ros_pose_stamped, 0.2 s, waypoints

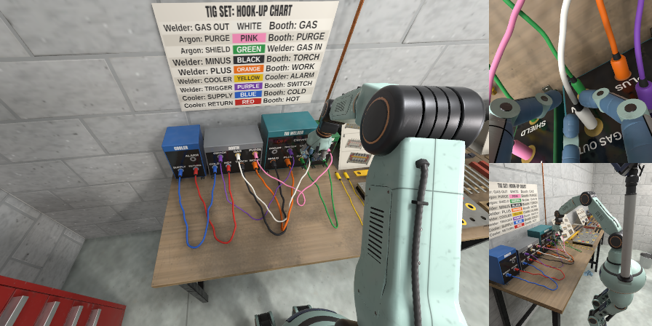R 584 -173 135, 20 0 -98, 85 49 18, 23, tips 0 -20 146, 17 9 147, -17 10 147. Base. Head -8 46. Camera 52 199 685, 69 -10 -72, -14 -99 0
pose: {position: {x: 0.5840, y: -0.1731, z: 0.1348}, orientation: {x: 0.503, y: 0.858, z: 0.050, w: 0.089}}
gripper: {position: 0.0228}
thumb: {thumb_x: 0.0000, thumb_y: -0.0196, thumb_z: 0.1462}
index: {index_x: 0.0167, index_y: 0.0095, index_z: 0.1468}
middle: {middle_x: -0.0165, middle_y: 0.0104, middle_z: 0.1468}
base: {forward: 0.0000, left: 0.0000, turn_left: 0.000}
head: {pan: -0.138, tilt: 0.803}

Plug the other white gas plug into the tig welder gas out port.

pose: {position: {x: 0.5838, y: -0.1729, z: 0.1330}, orientation: {x: 0.500, y: 0.858, z: 0.060, w: 0.102}}
gripper: {position: 0.0208}
thumb: {thumb_x: 0.0000, thumb_y: -0.0191, thumb_z: 0.1461}
index: {index_x: 0.0156, index_y: 0.0094, index_z: 0.1467}
middle: {middle_x: -0.0155, middle_y: 0.0094, middle_z: 0.1469}
